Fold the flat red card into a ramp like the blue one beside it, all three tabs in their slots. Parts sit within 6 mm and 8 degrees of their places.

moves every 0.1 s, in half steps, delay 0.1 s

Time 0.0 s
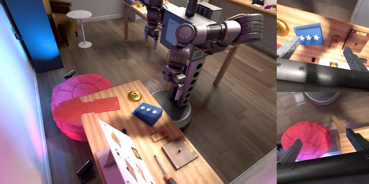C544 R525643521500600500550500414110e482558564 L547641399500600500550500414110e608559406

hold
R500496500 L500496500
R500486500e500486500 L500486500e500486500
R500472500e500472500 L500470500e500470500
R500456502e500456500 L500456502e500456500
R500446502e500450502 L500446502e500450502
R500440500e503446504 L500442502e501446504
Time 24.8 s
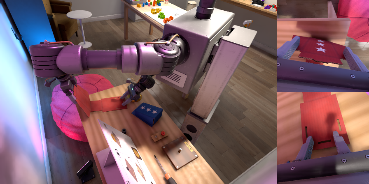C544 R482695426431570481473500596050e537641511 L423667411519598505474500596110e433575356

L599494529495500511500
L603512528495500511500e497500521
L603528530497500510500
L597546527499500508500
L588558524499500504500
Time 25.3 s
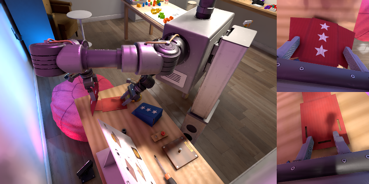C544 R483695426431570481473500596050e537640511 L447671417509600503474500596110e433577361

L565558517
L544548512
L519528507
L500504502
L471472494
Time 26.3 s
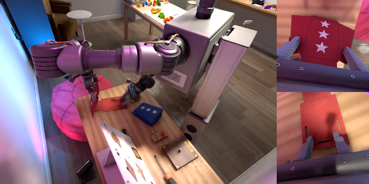C544 R483695426431570481473500596050e537640511 L437667415513599503474500596110e433575357

L372512465504500487500
L387528469503500490500
L429528482501500494500
L467516493
hold
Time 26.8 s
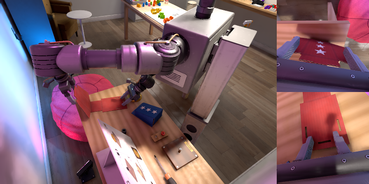C544 R482695426431570481473500596050e537640511 L416670409521598506474500596110e433576359

R503516504
hold
hold
hold
L498504500
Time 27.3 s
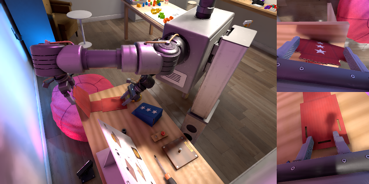C544 R482695426431570481473500596050e537640511 L416670409520598505474500596110e433576359

hold
hold
hold
L484484490507518495460
L469464480516536488460
L455444468526558482460
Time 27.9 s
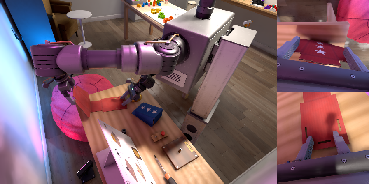C544 R482695426431570481473500596050e537640511 L414669408522597507480498598099e433575359

L457438464529572480460
L471444466534582485472
L494458475535584493500
L519478479535586501500
L536488481535586507500
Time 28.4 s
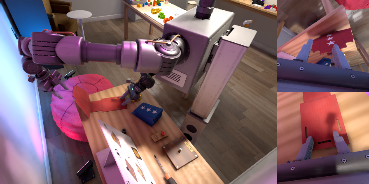C544 R482695426431570481473500596050e537640511 L409656400539591511544471585049e433567363

L542494482536584509500
L542498484536584509500
L546522485533576507500e511508446
Re502504498 L549550487527562508500e507536451
L545570490517536504500e505550463
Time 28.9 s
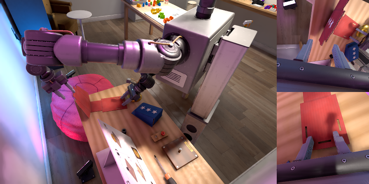C544 R483695426431570481473500596050e537641511 L419658396539591511584460536049e435567351

L538574495506516501462e501556476
L537574493
L537568489500500500460
L527546490500500500464
hold
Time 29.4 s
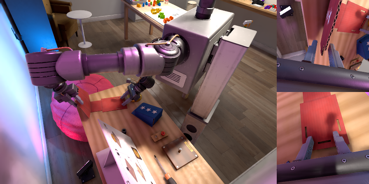C544 R482695426431570481473500596050e537640511 L429674394539591510588459524014e436578346

hold
L500500500500496500500
L502500502492478497500
L509496505481454495500
L514494510468424490500
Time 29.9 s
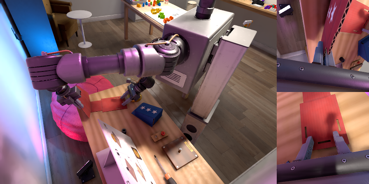C544 R482695426431570481473500596050e537640511 L430675394539591510585460533003e436578345

L516492516458402488500
L515492522454388486500
L512492525451384485500
L506494527451382485500e495510509
L502498530451384485500e494508517
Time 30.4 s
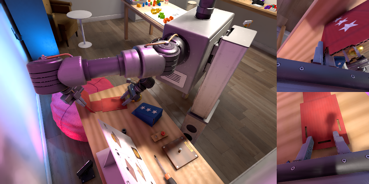C544 R482695426431570481473500596050e537640511 L434673398539592511526478594003e436581345

L496500529450384487500e493508521
L490502530450384487500e495514523
L485504526449382485500e491518525
L483506523452388487500e493512525
L484506516462412489500e495504521
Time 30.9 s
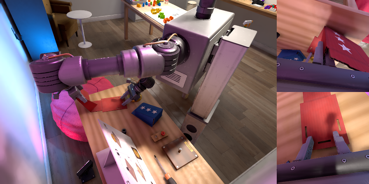C544 R482695426431570481473500596050e537640511 L432673404539591511437518576003e435584350

L489504510477446493500e496494515
L498502500500498500500e496490503
L507498495519542505540
L512498488534576509540
L514496484540590511540
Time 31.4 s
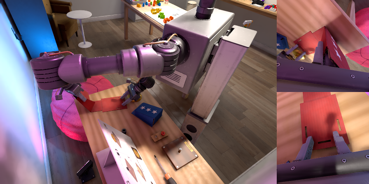C544 R482695426431570481473500596050e537640511 L432673405539591511429523566006e435582351

L509496481536582509536
L502490484529566506500
L490474487519542503500
L479452491510522503500
L467428493502506502500e502452500
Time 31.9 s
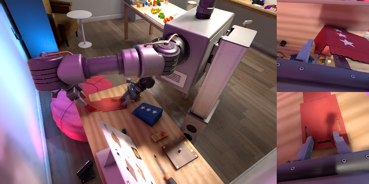C544 R482695426431570481473500596050e537640511 L432670401539591511474499597049e436578347

L461416495496494499500e499436508
L451414509492482497500e496432529
L447424524485468496500e493440549
L451454537477448493500e488464562
L463490539468430490500e488486562
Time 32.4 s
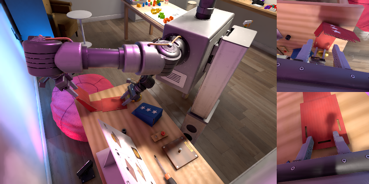C544 R482695426431570481473500596050e537640511 L422651403539591511462505592049e435565354

L471512540464418489500e490500556
L474514542462416489500
L474514542462416491500
L476514544462416491500e492514556
L474516542464414491500e496512559
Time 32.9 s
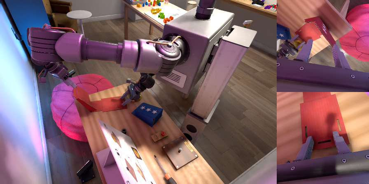C544 R482695426431570481473500596050e537640511 L416652413539591511416531544049e432567368

L478518542464416489500e496510559
L493538539468424490500e498528543
L511560539473438494500
L525574533483462496500
L528576524492482499462
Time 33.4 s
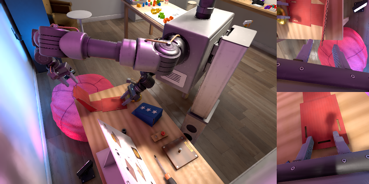C544 R482695426431570481473500596050e537640511 L414661422539591511411541480049e431574378

L528574526
L525568531500500500460
L517546524502502500460
L506520511502500500467
hold
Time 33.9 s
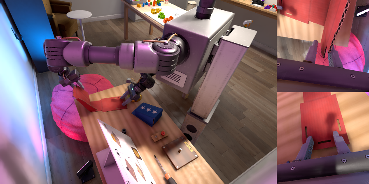C544 R482695426431570481473500596050e537640511 L420676429539591511412541476004e432583380

L498500498500500500500
hold
L500502500502504500500
L504500501508522501500
L510496501519544505500
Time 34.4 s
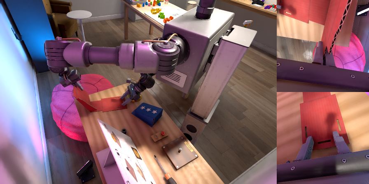C544 R482695426431570481473500596050e537640511 L420675428539591511411541480003e432583380

L516492500531576508500
L522492495542598510500e496468486
L523492491548612511500e498462486
L522492487548616513500e499474480
L520494481550616513500e502486473
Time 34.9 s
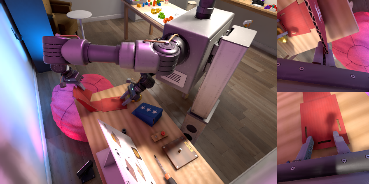C544 R482695426431570481473500596050e537640511 L425673427539591511423525559003e431576376

L515496476550616513500e500494468
L510500472550616513500e502496469
L504502471551616515500e502496471
Re506506497 L498504472551616515500e501502476
L494506475548610513500e499498480
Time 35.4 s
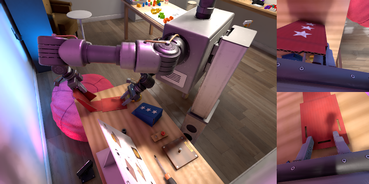C544 R482695426431570481473500596050e536639510 L428673421540591511506485599003e432575369

L491506481538588511500e500506486
L492504489523554509500e500506486
L498502500500502502500
L501500510481456497540
L503496520467422493540
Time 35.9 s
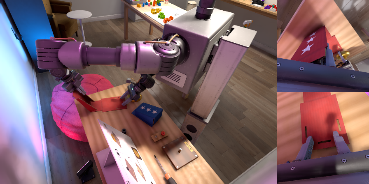C544 R482695426431570481473500596050e537640511 L428673419539591511533475591008e432577367

L501496522460410489540
L499496522462416489528
L496496517471432492500
L495498511483460494500
hold
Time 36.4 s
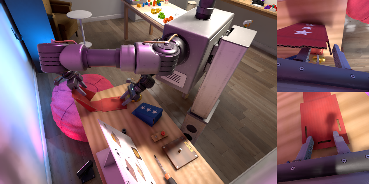C544 R482695426431570481473500596050e537640511 L428672423539591511476498597050e432581369

L498500500
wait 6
L500500500
hold
hold
hold
L488478498498496500500
L477454497496494501500
